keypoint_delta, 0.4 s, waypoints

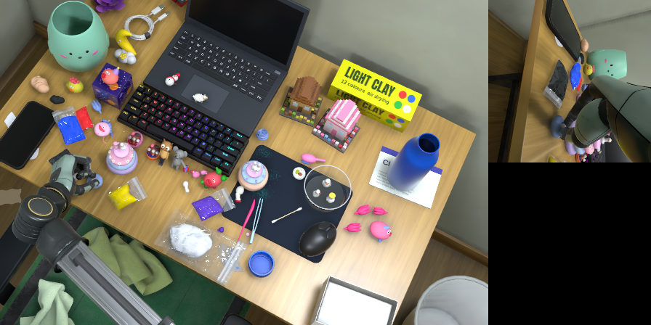R -225 1444 551, 62 74 25, -37 0 93, 0, tips 15 36 124, 16 55 125, 6 44 73, -10 40 64. Camera 1470, 7 92 38, 100 -8 0

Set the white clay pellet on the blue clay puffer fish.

R500500500502500496498500504t500497500i499506500m500500501r500500501
